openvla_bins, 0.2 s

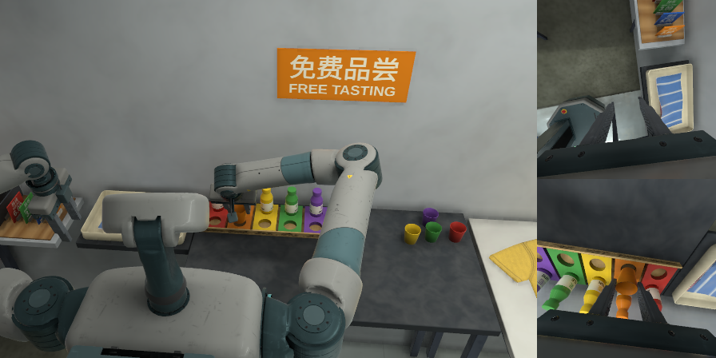R -91 94 1474, 6 35 93, -100 -4 8, 45. L -525 126 1260, 3 65 76, 9 -76 65, 59. Base. Camera 1076, -1 -77 -63

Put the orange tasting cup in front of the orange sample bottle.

128 131 129 128 128 128 85 128 128 128 128 128 128 117 128 128 128
